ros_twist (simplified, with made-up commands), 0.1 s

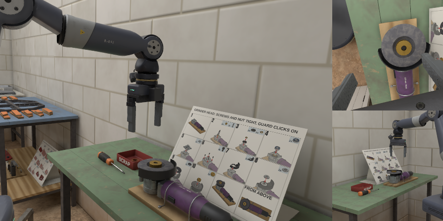R 531 92 237, 1 0 -100, 84 54 1, 100. Camera 348 -617 411, 32 93 -17, 95 -32 6

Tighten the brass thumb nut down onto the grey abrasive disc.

twist: {linear: {x: -0.026, y: -0.003, z: 0.049}, angular: {x: 0.00, y: 0.00, z: 0.00}}
gripper: {position: 0.100}
